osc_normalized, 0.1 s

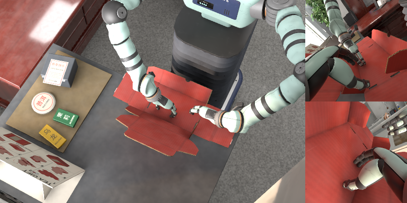R 471 -22 815, 7 0 -100, -3 100 -1, 48, tips 13 9 105, 18 70 105, 4 70 105. L 456 126 904, -15 -25 -96, -11 97 -24, 53, tips 12 -7 105, 18 -72 105, 3 -72 105. Base. Camera 1112 246 2420, -37 -19 -91, -45 89 0

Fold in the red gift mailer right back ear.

[0.000, 0.000, 0.000, 0.000, 0.000, 0.000, -0.15, 0.000, 0.000, 0.000, 0.000, 0.000, 0.000, 0.000, 0.000, 0.000, 0.037, -0.002, 0.021, 0.085, 0.053, -0.074, -0.31, 0.000, 0.000, 0.000, 0.000, 0.000, 0.000, 0.000, 0.000, 0.000, 0.000, 0.000, 0.000]
